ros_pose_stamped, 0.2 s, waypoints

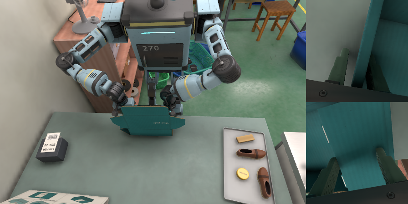R 409 -159 435, 0 17 -98, 2 -98 -17, 60. L 416 83 363, 33 13 -94, 4 -99 -12, 27. Base. Camera 955 106 1280, -60 -13 -79, -10 99 -9
right_pose: {position: {x: 0.4089, y: -0.1591, z: 0.4351}, orientation: {x: -0.996, y: -0.010, z: -0.001, w: 0.087}}
right_gripper: {position: 0.0597}
left_pose: {position: {x: 0.4164, y: 0.0828, z: 0.3628}, orientation: {x: -0.984, y: -0.008, z: -0.167, w: 0.063}}
left_gripper: {position: 0.0267}
base: {forward: 0.0000, left: 0.0000, turn_left: 0.000}

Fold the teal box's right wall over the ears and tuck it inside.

right_pose: {position: {x: 0.4097, y: -0.1555, z: 0.4167}, orientation: {x: -0.998, y: -0.012, z: -0.002, w: 0.064}}
right_gripper: {position: 0.0347}
left_pose: {position: {x: 0.4188, y: 0.0829, z: 0.3562}, orientation: {x: -0.983, y: -0.009, z: -0.172, w: 0.067}}
base: {forward: -0.0001, left: 0.0002, turn_left: 0.001}
